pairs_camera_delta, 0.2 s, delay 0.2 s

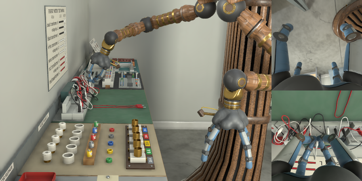R -267 -66 1938, -44 86 26, -63 -8 -77, 8, tips 0 -12 175, 12 0 176, 2 15 176, -16 -3 176. L 349 235 1212, -3 97 25, -47 -24 85, 195, tips 0 110 179, 110 0 179, 0 -110 179, -110 0 179. Base. Camera 576, 3 -97 -25

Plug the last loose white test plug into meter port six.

R: position x=-32 y=+47 z=-3 rotation rx=-0.1 ry=-1.1 rz=+4.3 grip=-8 thumb thumb_x=+0 thumb_y=+12 thumb_z=-7 index index_x=-21 index_y=+0 index_z=-15 middle middle_x=-2 middle_y=-23 middle_z=-15 ring ring_x=+22 ring_y=+3 ring_z=-14 | L: position x=+0 y=+0 z=+0 | base forward=+0 left=+0 turn_left=+0.0
